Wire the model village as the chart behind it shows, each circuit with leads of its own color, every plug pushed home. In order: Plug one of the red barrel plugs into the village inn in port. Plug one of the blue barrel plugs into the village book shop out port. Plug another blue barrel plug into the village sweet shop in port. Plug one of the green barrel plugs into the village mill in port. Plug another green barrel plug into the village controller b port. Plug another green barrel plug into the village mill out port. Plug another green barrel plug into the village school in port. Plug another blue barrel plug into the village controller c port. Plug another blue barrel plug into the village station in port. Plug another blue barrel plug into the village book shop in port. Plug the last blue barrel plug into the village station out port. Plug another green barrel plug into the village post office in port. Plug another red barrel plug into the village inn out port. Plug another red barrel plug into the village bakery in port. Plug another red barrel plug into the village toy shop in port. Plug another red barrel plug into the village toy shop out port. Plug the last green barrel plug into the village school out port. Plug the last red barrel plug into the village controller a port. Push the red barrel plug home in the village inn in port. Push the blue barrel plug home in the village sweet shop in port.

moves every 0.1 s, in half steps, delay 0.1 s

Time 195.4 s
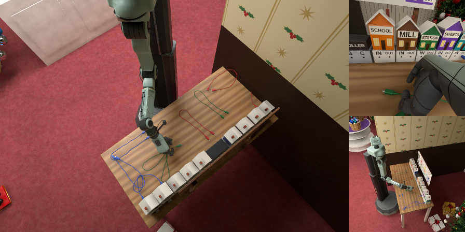C567 R483859348547588510521500402011t522535629i523577631m508552589r487548580e448795456

R541530515
R536530514
R525528509
R514524505
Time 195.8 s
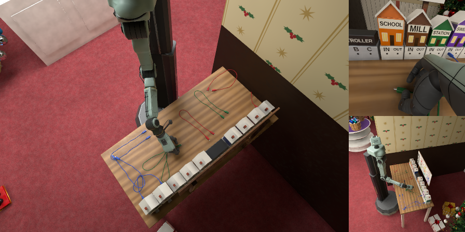C567 R492866351547588510521500402011t522535629i523577631m508552589r487548580e447795457

R507518503
R502512501
hold
hold
